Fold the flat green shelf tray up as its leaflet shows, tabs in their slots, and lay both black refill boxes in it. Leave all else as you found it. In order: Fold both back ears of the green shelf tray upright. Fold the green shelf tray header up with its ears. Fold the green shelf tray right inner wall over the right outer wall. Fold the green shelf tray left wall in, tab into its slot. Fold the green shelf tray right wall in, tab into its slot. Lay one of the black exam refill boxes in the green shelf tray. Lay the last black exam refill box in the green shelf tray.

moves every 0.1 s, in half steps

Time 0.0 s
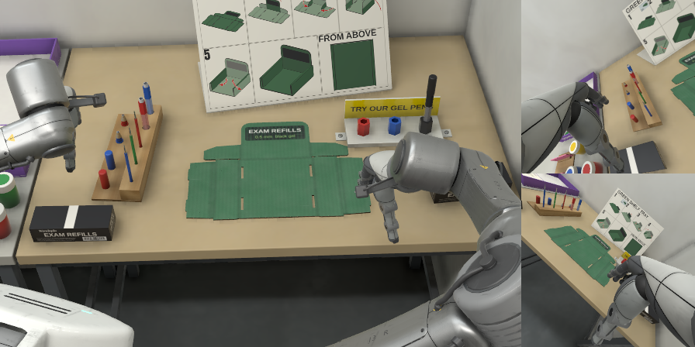C544 R543739472500600500480500598104t509490633i525612635m507613635r489613631e562661367 L412729508500600500520500402104t509510633i525388635m506387635r489387631e343709441

R500498497 L500498497
R503500506499496499500 L514502494499506501500
R511504518497490497500 L539508490496512502500
R521508533496482496500 L567516486494520503500
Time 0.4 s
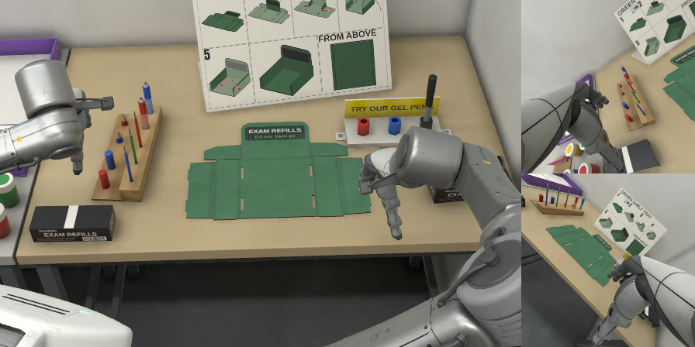C544 R545740475501600498475502597104t509490633i525612635m507613635r489613631e564662370 L418731507499600498514498401104t509510633i525388635m506387635r489387631e346709442

R527512544495478493500 L590520482493528505500
R530514547494474492500 L600522481493532505500
R530512547495474490500 L601524479492532503500
R529510548497474492500 L600526478492532503500
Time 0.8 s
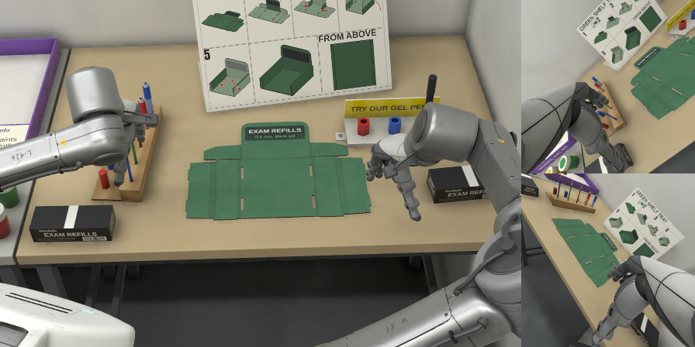C544 R552743486508600495457508590104t509490633i525612635m507613635r489613631e571672382 L439736503494600492491492401104t509510633i525388635m506387635r489387631e359710446

R529510548495474490500 L600526478493532505500e578500510
R527512547495472490500 L601528479495532506500e579496506
R530512547498474490500 L600530478495532506500e586502504
R530510539500478492500 L584526483495528506500
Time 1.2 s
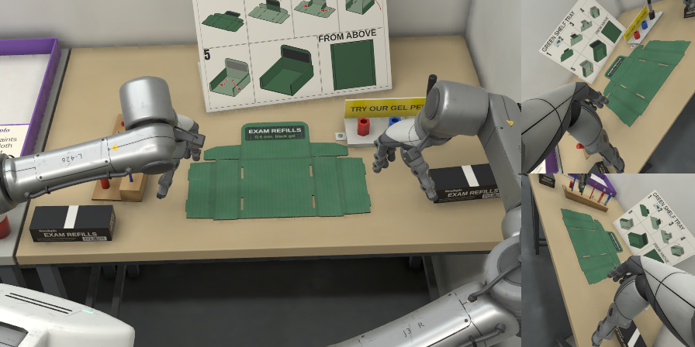C544 R559746497515599494441514579104t509490633i525612635m507613635r489613631e579694396 L461743499486598489468485406104t509510633i525388635m506387635r489387631e376710447

R519508526498484493500 L562518486496522504500
R505502513500490494500 L532506489499512501500
R497496503 L510500493501504499500
hold
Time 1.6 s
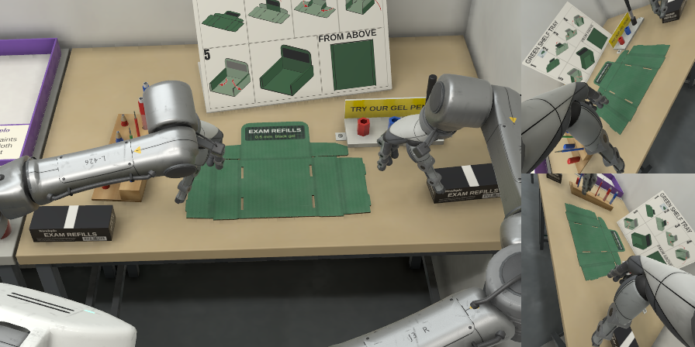C544 R561747500518598495436516575104t509490633i525612635m507613635r489613631e581706403 L468745498484598489461484409104t509510633i525388635m506387635r489387631e384710447

R497496497500500500500
hold
hold
hold
hold
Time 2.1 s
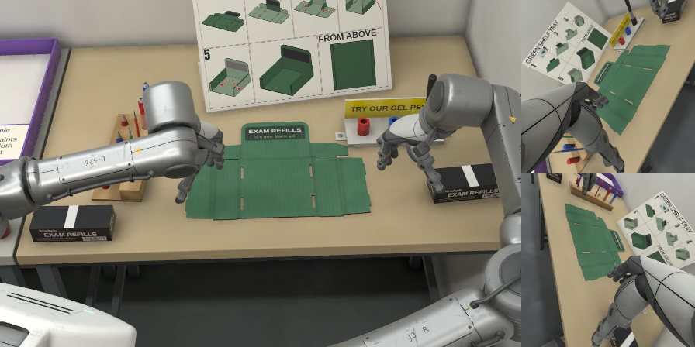C544 R561747500518598495436516575104t509490633i525612635m507613635r489613631e581706403 L468745498484598489461484409104t509510633i525388635m506387635r489387631e384711447

R497494492 L494496495
R497494492
L497496494
hold
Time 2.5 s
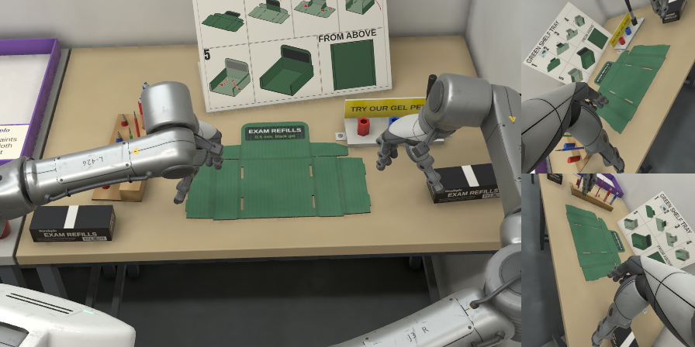C544 R561747500518598495436516575104t509490633i525612635m507613635r489613631e581705402 L467744497484598489461484409104t509510633i525388635m506387635r489387631e383711447

hold
L499498499
Le504480498
Le495448493
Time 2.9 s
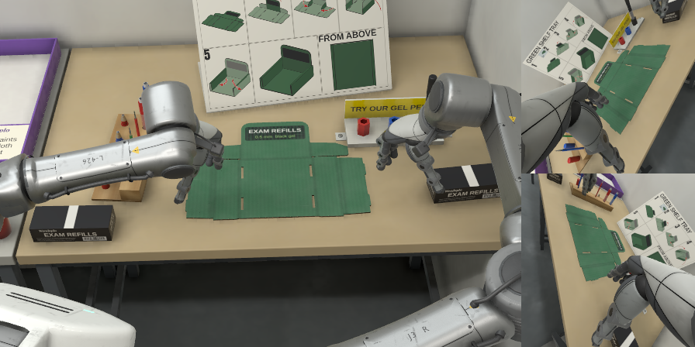C544 R561747500518598495436516575104t509490633i525612635m507613635r489613631e581705402 L467744497484598489461484409104t509510633i525388635m506387635r489387631e383709447

Le495424487
L498496496e502420483
Le508424480
Le512432478
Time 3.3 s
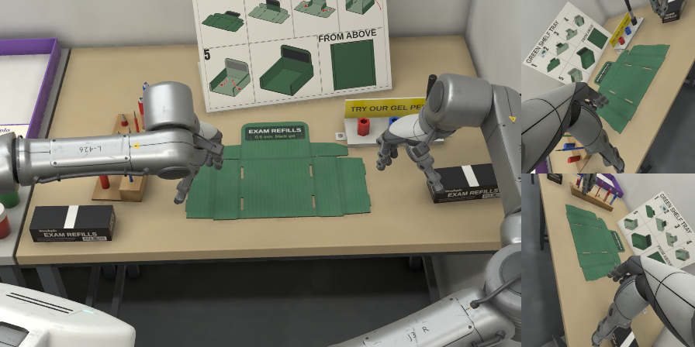C544 R561747500518598495436516575104t509490633i525612635m507613635r489613631e581705402 L467744497484598489461484409104t509510633i525388635m506387635r489387631e382692443

hold
hold
hold
hold
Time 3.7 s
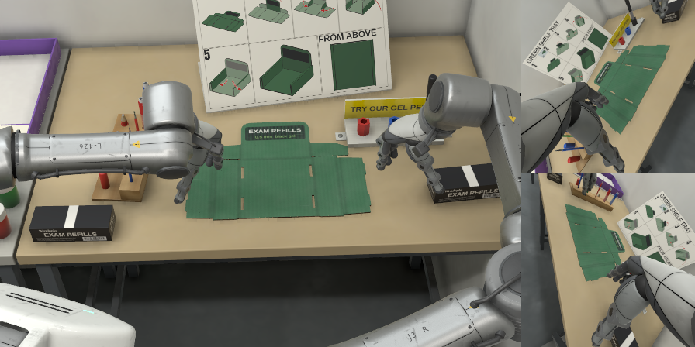C544 R561747500518598495436516575104t509490633i525612635m507613635r489613631e581705402 L467744497484598489461484409104t509510633i525388635m506387635r489387631e383687442

B506500501
B517499504
B530497507
B540496509
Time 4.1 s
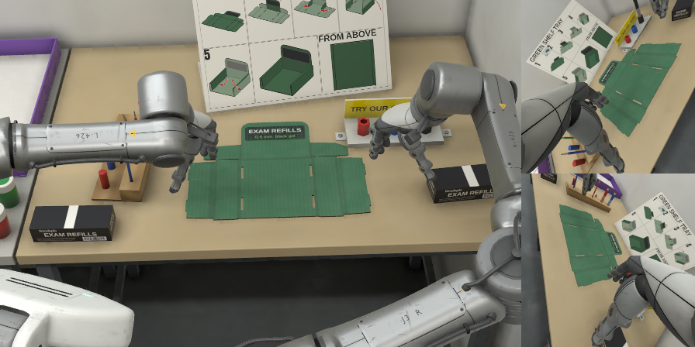C544 R558746510518598495435516574104t509490633i525612635m507613635r489613631e579706411 L464744506484598490463484409104t509510633i525388635m506387635r489387631e381687448

B546496509
B545497509
B539497509
B528498507
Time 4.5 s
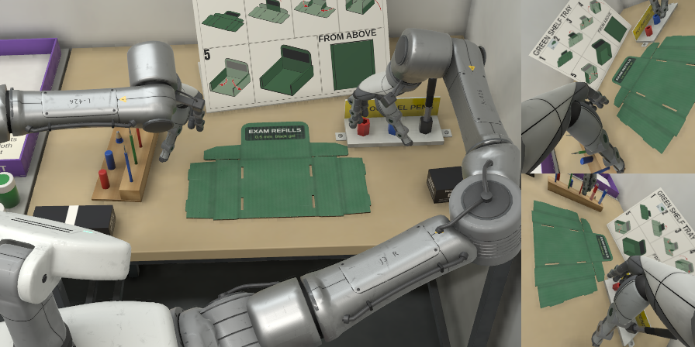C544 R550747532518598495433516572104t509490633i525612635m507613635r489613631e575705433 L457745526485598488465484408104t509510633i525388635m506387635r489387631e375687465

B515499503
hold
hold
hold
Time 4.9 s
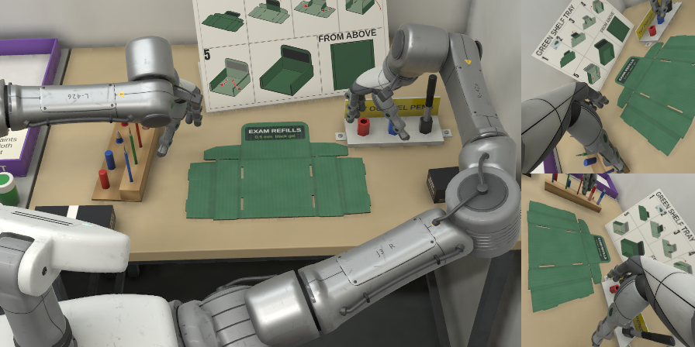C544 R550746533518598496433516572104t509490633i525612635m507613635r489613631e574704437 L457744527485598489465484408104t509510633i525388635m506387635r489387631e374687468

hold
hold
hold
hold
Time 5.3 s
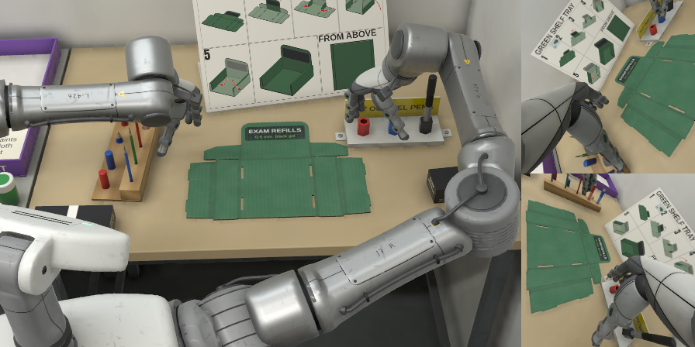C544 R550747534518598495433516572104t509490633i525612635m507613635r489613631e574705438 L456745528485598489465484408104t509510633i525388635m506387635r489387631e374687468

R497500492 L500500494
R492518479 L512524492
R489542465500502500500 L524552489
R487568461500504500500 L528578488
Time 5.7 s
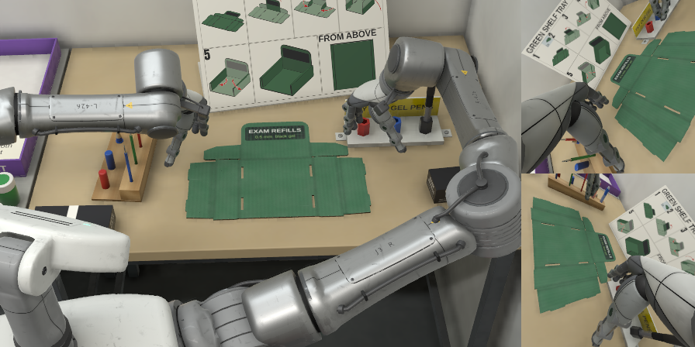C544 R548753530519598495434516573104t509490633i525612635m507613635r489613631e574699433 L460752526485598489465484408104t509510633i525388635m506387635r489387631e376690469

R489584465 L522594488
R493572478 L512580492e516542509
R498548490 L504550496
R500522494 L501522496
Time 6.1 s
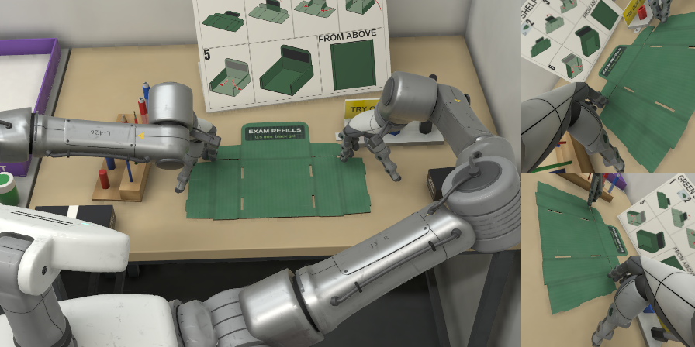C544 R547767527518598495434516573104t509490633i525612635m507613635r489613631e573693431 L463767525485598489465484408104t509510633i525388635m506387635r489387631e379698471

hold
hold
R498496496
hold
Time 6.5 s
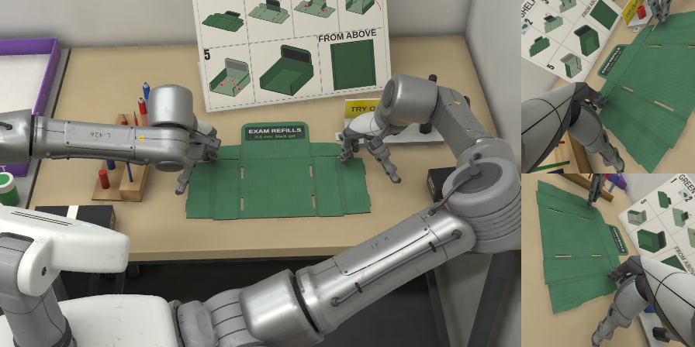C544 R547767527518598495434516574104t509490633i525612635m507613635r489613631e573694431 L463767525485598489465484408104t509510633i525388635m506387635r489387631e379699471

hold
hold
R498500496 L497500497
R498504496 L497504497
R500508494 L499508499
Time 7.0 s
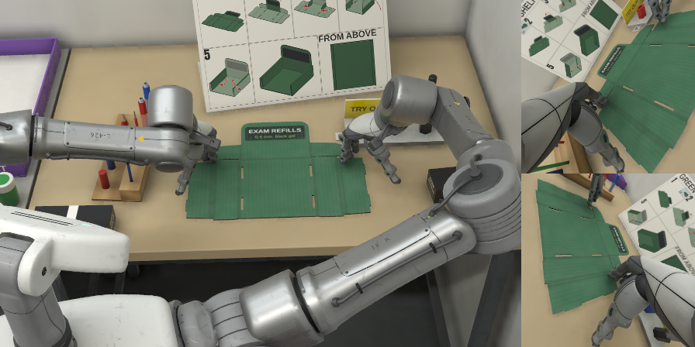C544 R547768527518598495434516573104t509490633i525612635m507613635r489613631e573695431 L462768525485598489465484408104t509510633i525388635m506387635r489387631e379700472

R500508494 L499510499
R498508496 L497510497
R498508496 L498510496
R500496494 L499496499
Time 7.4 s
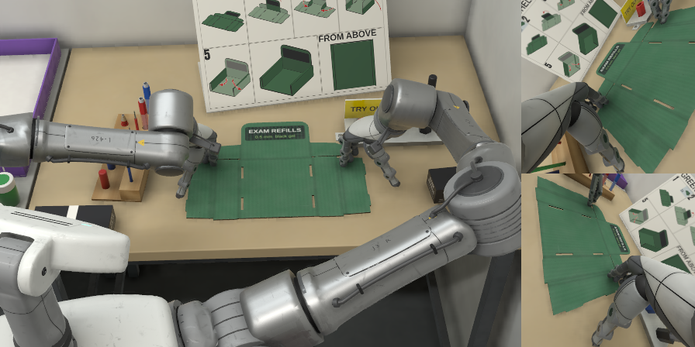C544 R547770527518598496434515574104t509490633i525612635m506612635r489613631e573696431 L463770525485598489465485407104t509510633i525388635m506387635r489387631e379701472

L499496499
hold
hold
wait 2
R500500494 L498500496
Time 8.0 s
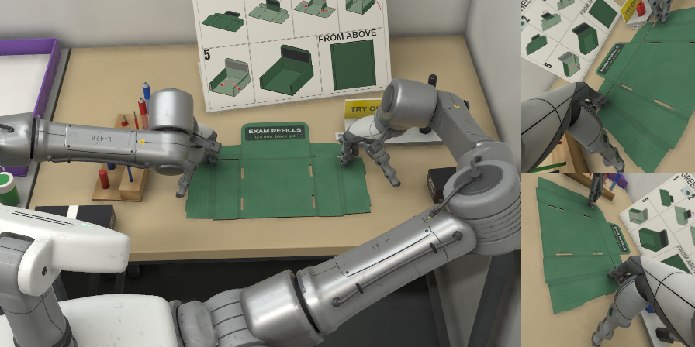C544 R547770526518598495434516573104t509490633i525612635m506613635r489613631e573695431 L463770526485598489465484408104t509510633i525388635m506387635r489387631e379701472

R500502494500500497500 L498502493
R498502487 L494502486499500501500
R492502479 L489502476499498501500
R482502467499496499500 L482500461m500503501
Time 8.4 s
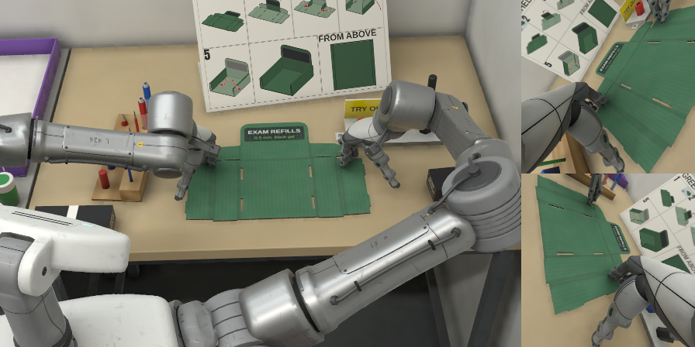C544 R546770525519598496434516574104t509490633i525613635m506614635r489613631e572692430 L462770523485598489466484407104t509510633i525387635m507385635r489387631e378700472

R477502457 L475500450500496500500m500504501
R474502451499496499500 L472500444497496500500
R477502451497494500500m502499501 L475500444497496500500
R484502464 L483500460
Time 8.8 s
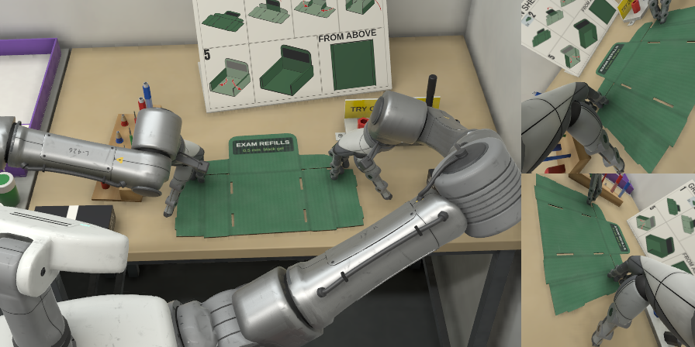C544 R541770517519598497432516572104t509490633i525612635m506613635r489613631e568680426 L457770512485598489468485406104t509510633i525388635m506387635r489387631e370698471

R491500478m502499501 L489500476499498501500
R495496487 L495496487
R498488493 L497488494e506488497
R499472499501502499500 L499476499
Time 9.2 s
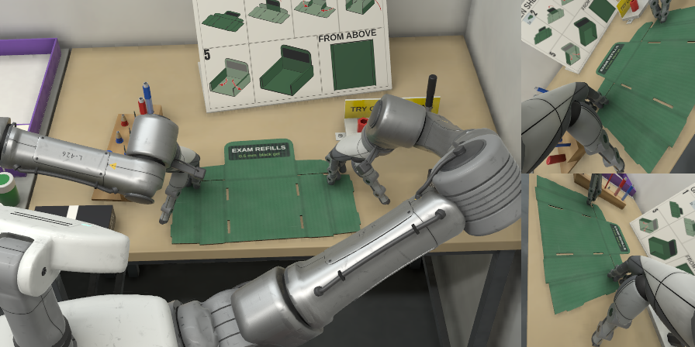C544 R540769514519598496431516571104t509490633i525612635m507613636r489613631e567678425 L455769509485598488469484406104t509510633i525388635m507388636r489387631e369696471

R500460506504508498500m499500500 L496468502500498500500m500499500
R505472518507518498500 L485474513504496504500
R510492528510526498500 L476484529507492507500
R511502535510530498500 L472496539509490508500
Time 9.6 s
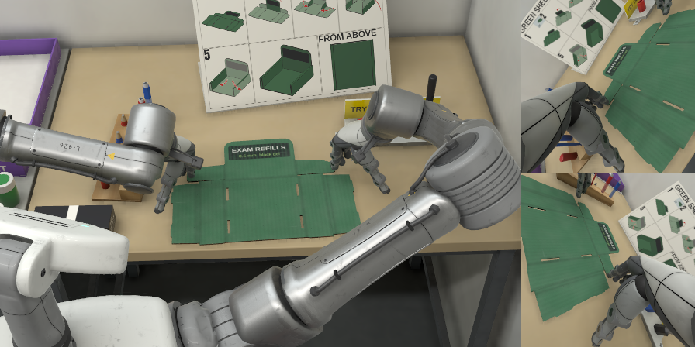C544 R541764518520598498441513579104t509490633i525612635m507612636r489613631e564674425 L453764513483598490473486405104t509510633i525388635m507388636r489387631e368693470

R511504535511530497500 L473504538510490507500
R507512525508524497500 L478512526509494505500
R502518515506516497500 L486518512
R500512506504508498500 L494512503501498501500
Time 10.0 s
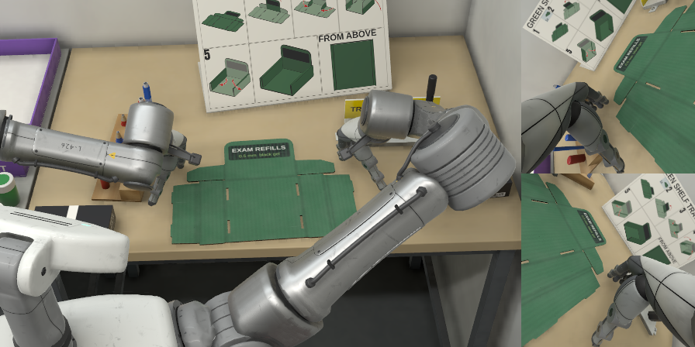C544 R543767525521598499456510589104t509490633i525612635m506613636r489613631e560671430 L448767519479598494478490403104t509510633i525388635m507388636r489387631e368694470

R500502500
hold
L498498496
hold
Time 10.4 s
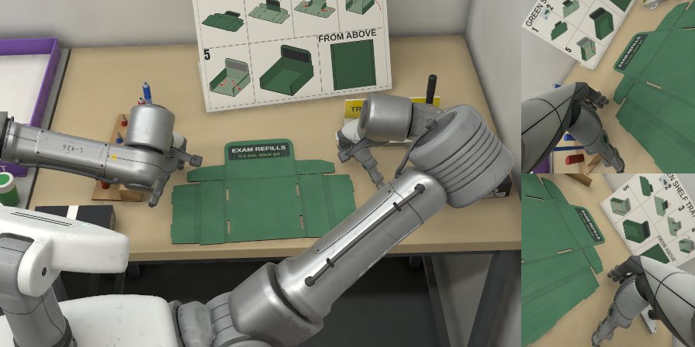C544 R543768525521598500457509590104t509490633i525612635m506613636r489613631e560671431 L448767519479598494479490403104t509510633i525388635m507388636r489387631e369695471

hold
R500498497 L499500499
hold
hold
R499496499
